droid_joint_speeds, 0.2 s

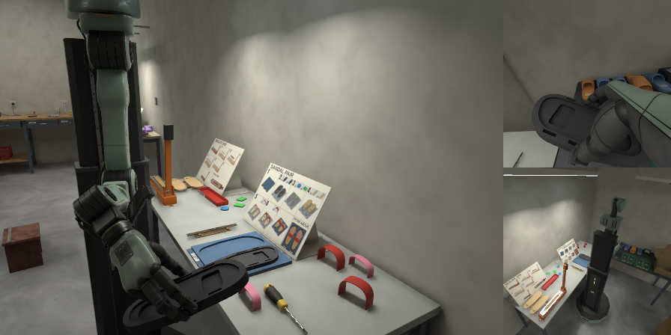R joints 16 4 103 37 -66 12, 636 19 227, 19 66 -72, 96 -28 0, 102, tips 19 -3 149, 30 118 150, 8 119 150, -13 52 67. Torso joints 809. Base. Camera 1204 -161 644, -83 49 -26, 51 86 1

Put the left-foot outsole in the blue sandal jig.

[0.00, 0.03, -0.06, 0.02, 0.01, -0.01, 0.24, 0.000, 0.000, 0.000, 0.000, 0.000, 0.000, 0.000, 0.000, 0.000, 0.000, 0.000, 0.000, 0.000, -0.160, 0.000, -0.02]
